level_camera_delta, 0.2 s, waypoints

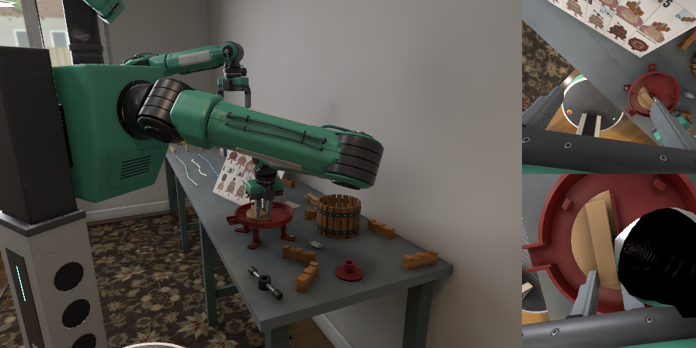R -5 412 1015, -8 97 23, 93 0 36, 26. L -102 101 1273, 0 100 0, 84 0 -54, 110. Base. Camera 512, -1 27 96, 100 3 0

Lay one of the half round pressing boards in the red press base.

R500502500500500500510 L500500500500500500500 B500500500
